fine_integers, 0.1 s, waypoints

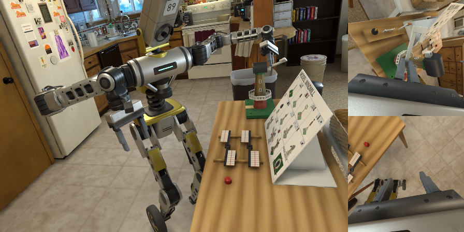R 423 -299 231, 15 9 -98, 21 -98 -5, 70. L 212 567 218, 54 -46 -71, 4 -82 57, 8. Base. Camera 1095 -478 624, -81 39 -43, 50 85 -16
42304,-29893,23136,-30435,-3236,-2482,7013,21207,56727,21797,24615,2700,7024,770,0,0,0

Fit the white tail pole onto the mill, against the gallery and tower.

42335,-29858,23118,-30476,-3026,-2388,7013,21682,57230,21932,24322,1771,7628,0,0,3,-3
